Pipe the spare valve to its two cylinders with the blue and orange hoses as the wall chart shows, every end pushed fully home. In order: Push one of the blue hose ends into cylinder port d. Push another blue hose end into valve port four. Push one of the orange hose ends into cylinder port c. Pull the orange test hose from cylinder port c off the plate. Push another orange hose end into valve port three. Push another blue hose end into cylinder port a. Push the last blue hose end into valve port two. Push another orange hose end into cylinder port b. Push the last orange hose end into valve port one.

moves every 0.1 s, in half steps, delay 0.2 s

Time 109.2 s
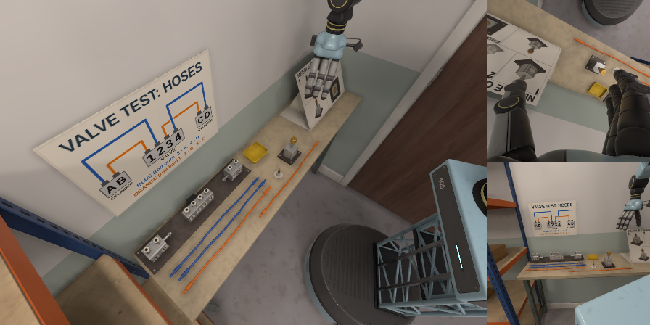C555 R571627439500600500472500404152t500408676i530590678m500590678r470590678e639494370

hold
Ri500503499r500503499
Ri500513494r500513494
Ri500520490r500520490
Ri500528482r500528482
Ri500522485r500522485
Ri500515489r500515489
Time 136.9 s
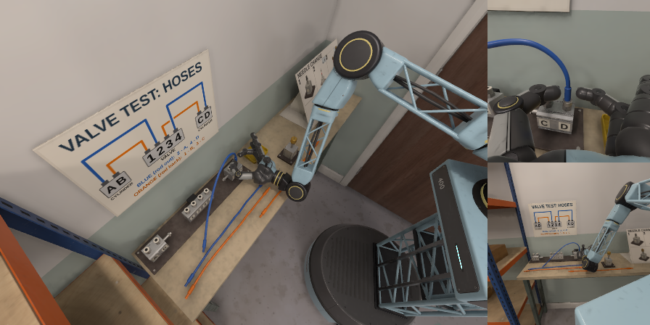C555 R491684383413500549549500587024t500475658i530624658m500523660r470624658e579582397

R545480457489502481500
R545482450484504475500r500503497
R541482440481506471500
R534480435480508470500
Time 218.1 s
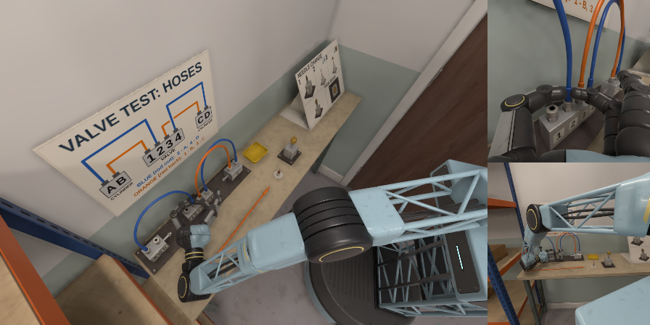C555 R452685335483497599599500517003t500485657i530595676m500512659r470595677e539602285

hold
hold
R500500500
hold
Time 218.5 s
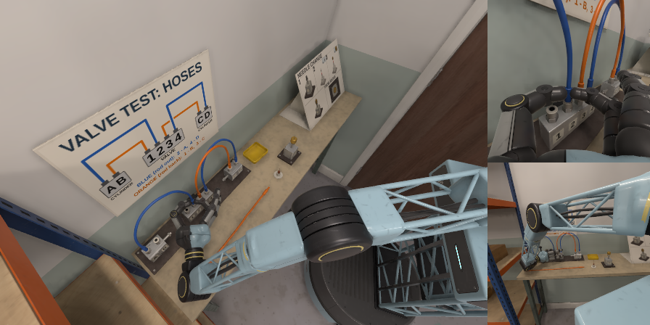C555 R452685335483497599599499517003t500485657i530595676m500512659r470595677e539601285

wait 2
Rt500511494m500482490
Rt500502499m500496499
Rt500499500m500499500
Rm500500499
Rt500499499m500500499
Rm500500499
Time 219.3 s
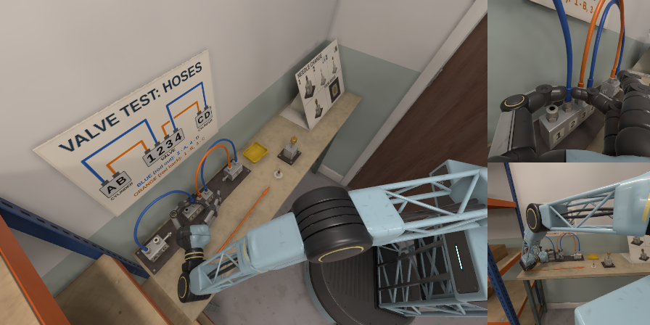C555 R452685335483497599599500517006t500484658i530595676m500513660r470595677e539601285

Rt500496499m500503499
Rt500494500i500513493m500506500r500514493
Rt500494500i500520489m500507500r500519490
Rt500497501i500520488m500504501r500518489
Rt500500501i500517488m500501501r500512491
Ri500511491r500509493
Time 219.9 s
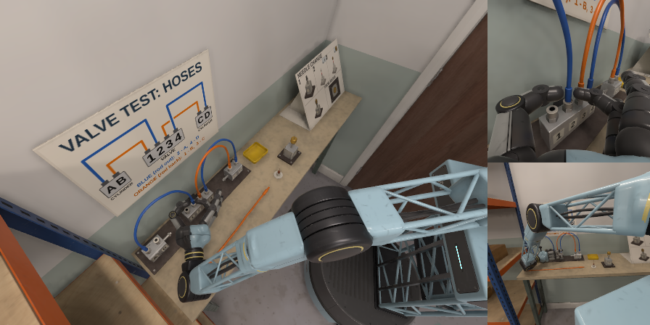C555 R452685335483497599599500517017t500478657i530605671m500519660r470606671e539601285

R504496495497500500500i500508494m500499500r500510492
R507490480491500504500i500504496r500508494
R512486466484500509500i500502498
R516486461475500513500i500501499r500502498
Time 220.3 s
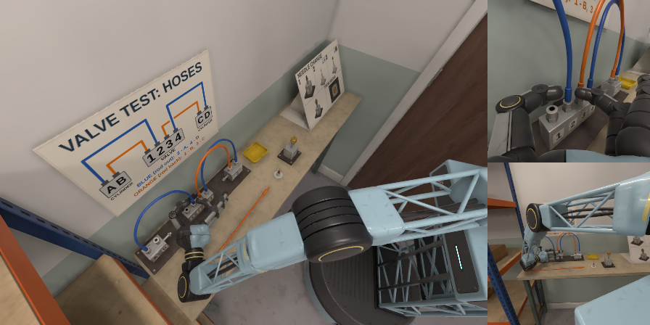C555 R452685335483497599599500517019t500478658i530621660m500520660r470618662e539601285

R517488463468502514500
R520486466463502514500r500502498
R518490467463502514500r500504497
R516490468463502514500
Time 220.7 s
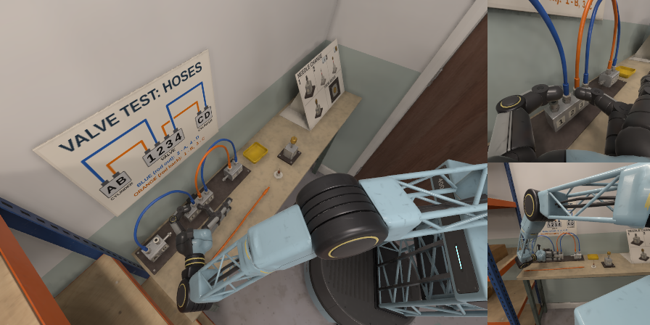C555 R455683328483509598598509517018t500478658i530624657m500520660r470623659e540588285

R516492471463502514500r500502498
R514490472462502516500
R514492472461502514500
R511492472461502514500
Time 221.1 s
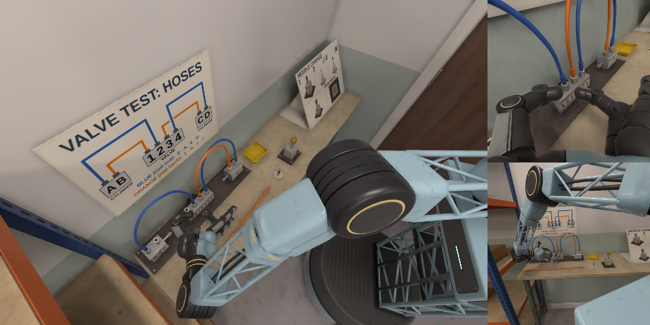C555 R458682321481531593597522512018t500478658i530625657m500520660r470624657e541572291

R511494472462502513500
R511494472461502511500
R510494473461502511500
R507494470461502511500
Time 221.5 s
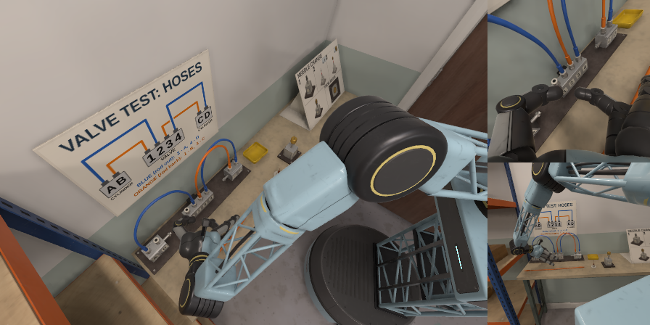C555 R461680314477554581593536502018t500478658i530625657m500520660r470625657e545558299

R506498468460502510500
R505500466459502508500
R502500466460502507500
R500500463460502507500
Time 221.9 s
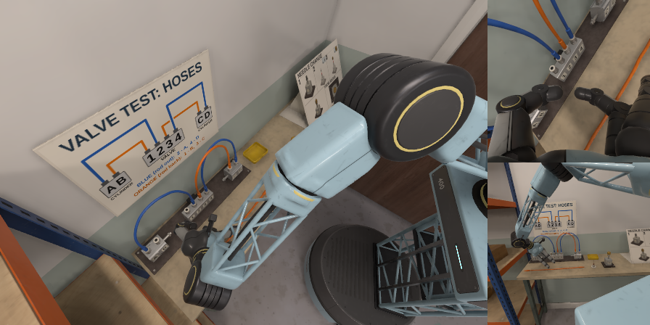C555 R463680307473572564590543490018t500478658i530625657m500520660r470625657e549547308

R499504458459502505500
R496506458458502504500
R494508455457504499500
R490510450458504496500
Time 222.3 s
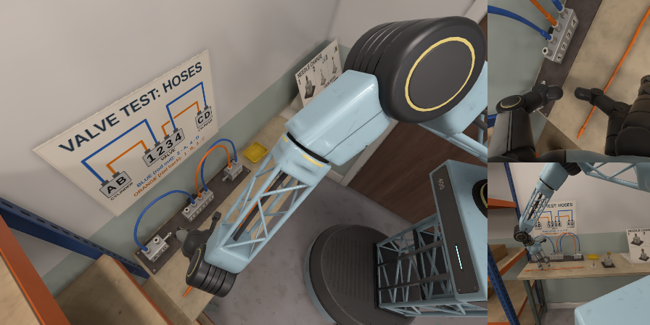C555 R463680299470585543587543477018t500478658i530625657m500520660r470625657e552542318

R489516444460506492500
R487522438463506487500
R482530431467508482500
R479538428472510476500
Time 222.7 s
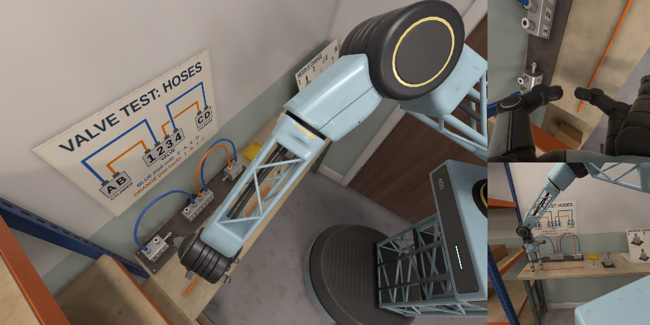C555 R462682288473594519587533463018t500478658i530625657m500520660r470625657e553544329

R481546430480510473500
R485554439487508472500
R490554456493506478500
R495548476498502487500
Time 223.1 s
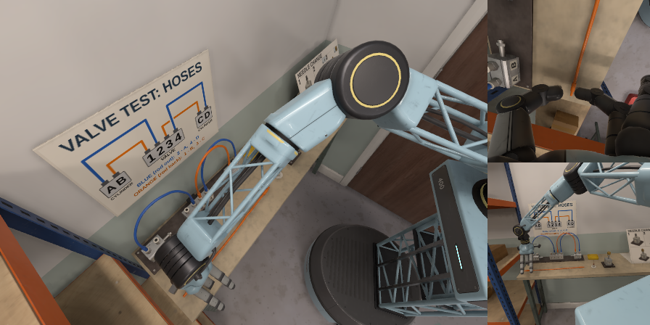C555 R458689273489599503587511452018t500478658i530625657m500520660r470625657e546561331

R497534490
R500516497500500500500
hold
hold
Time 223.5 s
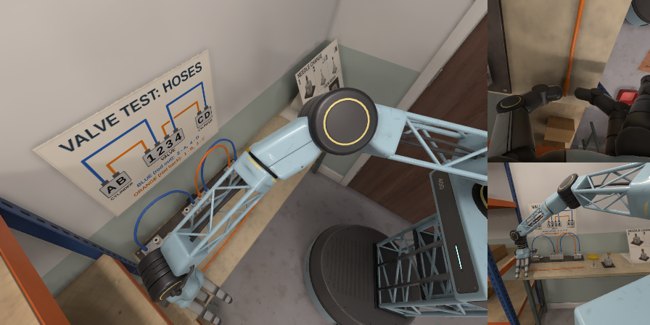C555 R457699267500600500587500450018t500478658i530625657m500520660r470625657e542575326

hold
R497508502500510500500
R495518504502516499500
R497528502502514499500
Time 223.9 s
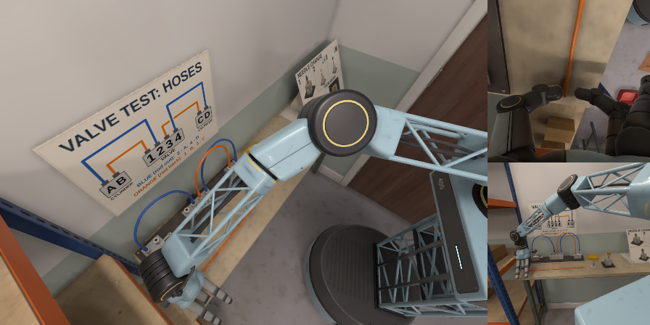C555 R457699267500600500587500450018t500478658i530625657m500520660r470625657e542575325

R498532501502508499500
R498528501
R500520500
R502512499
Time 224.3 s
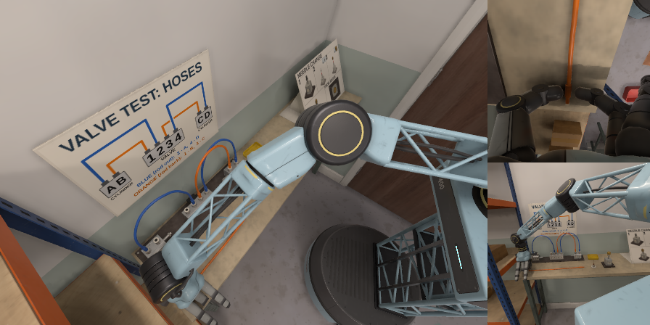C555 R457704267501600501582500443018t500478658i530625657m500520660r470625657e541579323

hold
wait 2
R500504500t500503500m500496500
R500506500t500505500m500495500
Rm500495500
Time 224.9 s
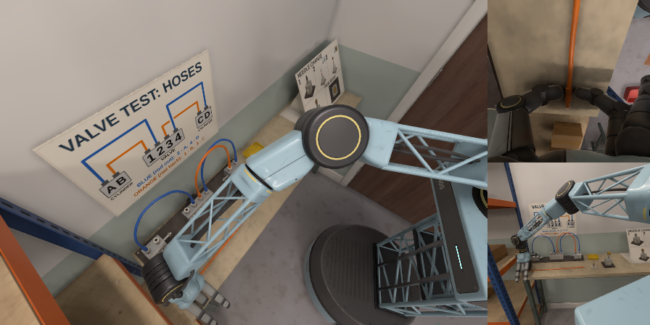C555 R456707268501600501582500442018t500478658i530625657m500520660r470625657e540581323

Rt500504500m500495500
Rt500503500m500495500
Rt500499500m500499500
Rt500501498i500496504m500495497r500495504
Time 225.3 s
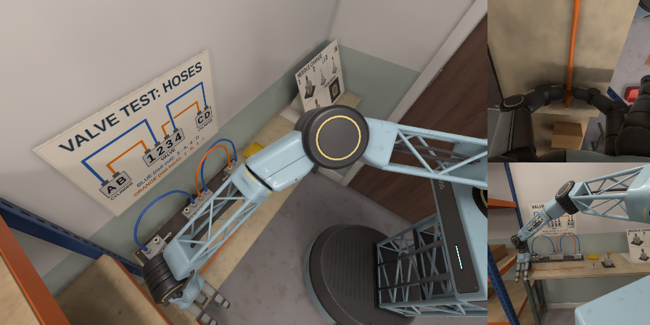C555 R456707268501600501582500442009t500483658i530625657m500515660r470625657e540581323

Rt500504497i500493506m500491495r500493506
Rt500505497i500493506m500490495r500493506
Rt500506498i500492506r500492506
Rt500504499i500492506m500494498r500492506
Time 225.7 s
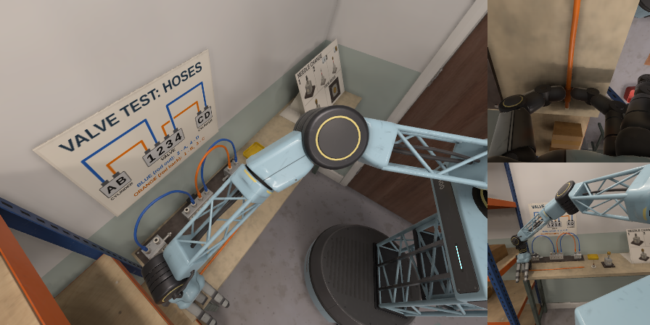C555 R456707268501600501582500442006t500483656i530620661m500512659r470620661e540581323

Rt500502500i500492506m500498499r500492506
Ri500494504m500497499r500493504
Ri500498501r500497501
hold
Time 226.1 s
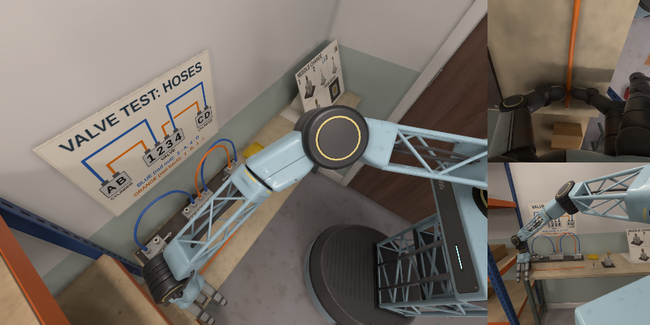C555 R456707268501600501582500442006t500483657i530611668m500513659r470611668e540581323

R504492502502500503500i500503498r500505497
R508470504506500505500i500505497r500506496
R513442508514496512500t500503499i500505496r500506496
R517420513521494519500i500504497m500496498r500504497
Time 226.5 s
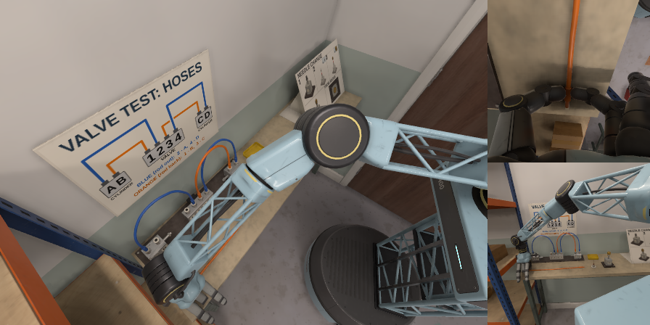C555 R457707268500600502582501442007t500483657i530611668m500513660r470611667e540581323

R523412515528492521500r500503498
R525412517531492522500
R525416517531492522500
R523418515534492522500
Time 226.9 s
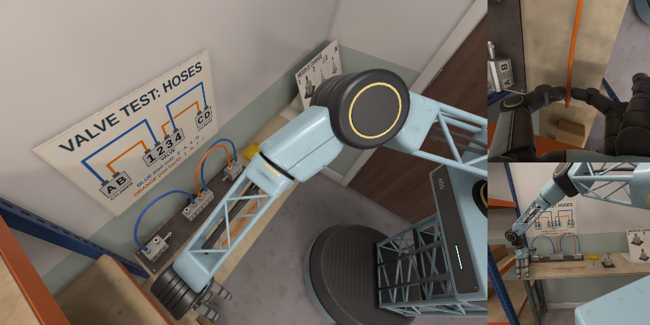C555 R460691270486598517583521448006t500483657i530616664m500513660r470616664e544561320

R522420516534494522500
R521422512535494521500i500501499m500496498r500501500
R519422513535494521500t500503499m500495498r500500501
R518424511535494521500i500499500m500494498
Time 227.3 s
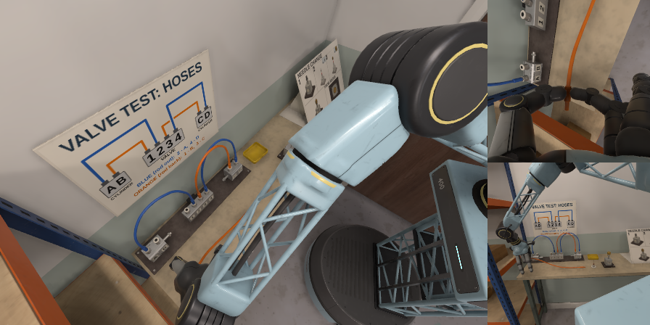C555 R465675274469588536580544459005t500484657i530616664m500512659r470617663e552541310

R518424511535494521500t500504498i500498501m500494497r500501499
R515426511536494518500t500505498i500498502m500493497
R514426509537494517500t500506497i500498502m500492496r500501499
R512428509539496516500m500491496r500498501
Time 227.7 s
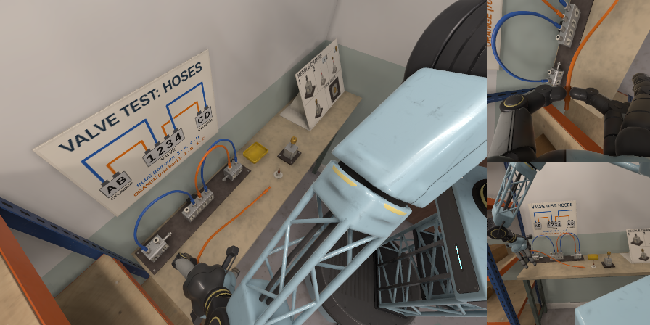C555 R468659277455572553573563476005t500484658i530615664m500512660r470617663e559529298

R510428507540496518500t500507497i500498502m500490495r500497502
R509428506540496518500t500507496i500498501m500489494r500496503
R508430507539498516500t500508496i500498501m500488494r500495503
R505432506539498513500t500509495i500499500m500487493r500495503
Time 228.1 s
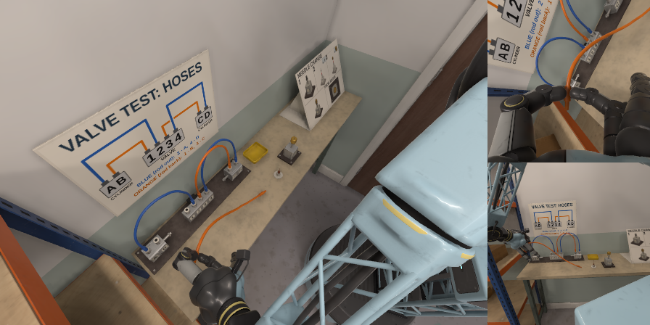C555 R470644279445551566566575496004t500484658i530614666m500512660r470616664e564523288

R502438506539498513500i500498501
R502438506541498515500t500510494m500485491r500498501
R500442507542498514500
R497444510541498512500t500511494i500498502m500484491r500498502
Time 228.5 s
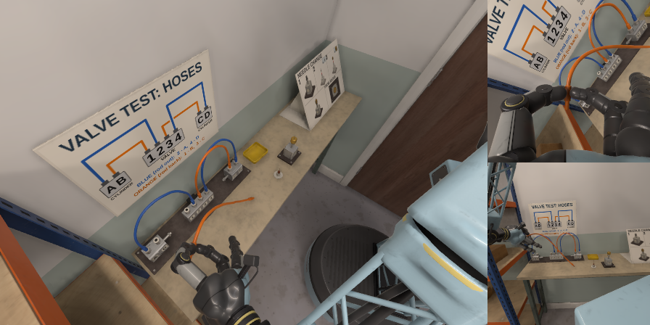C555 R471632280440530574559579515004t500484658i530612667m500512660r470611667e567522279

R493450515540496510500t500511493i500497502m500483490
R491454519540496510500
R489462523542494509500t500512493i500497501m500482489r500497501
R485470526542494509500
